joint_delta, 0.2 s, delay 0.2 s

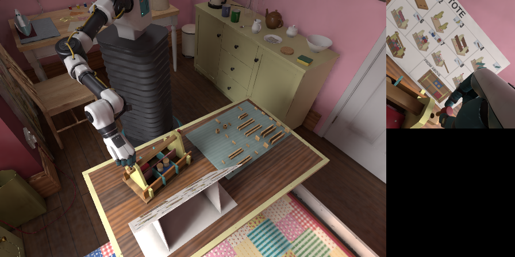R joints -7 78 69 76 -41 3, 383 -736 219, 0 -6 -100, 93 -37 2, 4, tips 16 33 124, 16 58 125, 7 45 63, -10 43 56, -22 42 51. Torso joints 410. Base. Camera 773 -1116 966, -23 63 -74, 93 37 3

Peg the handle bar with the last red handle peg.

R473515512510518517496t501512497i502489496m500500500r500500500l501499501 B500500500
